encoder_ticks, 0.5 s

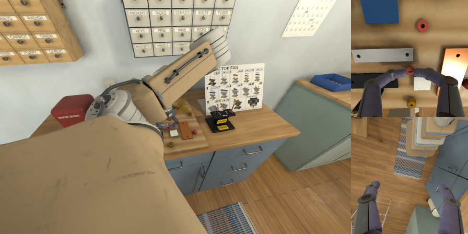R joints 134 26 -94 120 -83 41 94, 295 -181 255, 0 0 -100, 0 100 0, 126, tips 0 -74 146, 0 74 147. L joints 110 12 114 125 57 0 -56, 203 507 21, 0 0 -100, 97 -23 0, 13, tips 0 16 130, 0 -13 130. Torso joints 540. Base. Head 65 42. Camera 54 77 521, 31 67 -67, 91 -42 0
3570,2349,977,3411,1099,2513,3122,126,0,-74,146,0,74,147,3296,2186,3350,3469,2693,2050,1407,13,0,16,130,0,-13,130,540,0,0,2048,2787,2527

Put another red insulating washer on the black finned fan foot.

3570,2349,977,3410,1099,2513,3121,126,0,-74,146,0,74,147,3380,2038,3295,3359,2745,2267,1285,0,0,14,128,0,-9,128,540,0,0,2048,2787,2527
